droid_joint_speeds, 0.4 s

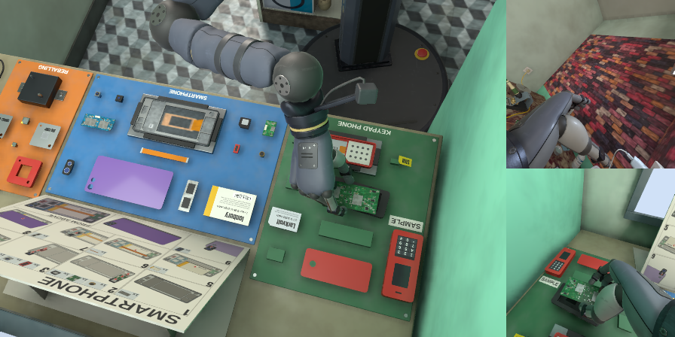R joints 50 48 -45 112 42 -74 78, 590 -186 51, 15 43 -89, 94 -33 0, 24, tips 15 20 124, 15 74 125, 6 44 66, -10 42 58, -22 41 53. L joints 15 14 9 139 1 -51 85, 537 280 286, 89 -45 5, -41 -84 -36, 96, tips 15 12 123, 21 -106 124, 4 -106 125, -13 -107 122, -28 -104 102. Torso joints 611. Camera 823 -257 804, -36 -10 -93, 5 99 -13

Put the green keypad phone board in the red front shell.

[-0.21, 0.25, 0.03, 0.56, -0.07, -0.11, 0.31, 0.91, 0.000, -0.003, 0.001, 0.000, 0.003, 0.001, 0.000, 0.000, -0.002, 0.000, 0.000, 0.000, -0.001, 0.000, -0.003, 0.00, 0.00, 0.00, 0.00, 0.00, 0.00, 0.00, 0.00, 0.000, 0.000, 0.000, 0.000, 0.000, 0.000, 0.000, 0.000, 0.000, 0.000, 0.000, 0.000, 0.000, 0.000, 0.000, 0.000]
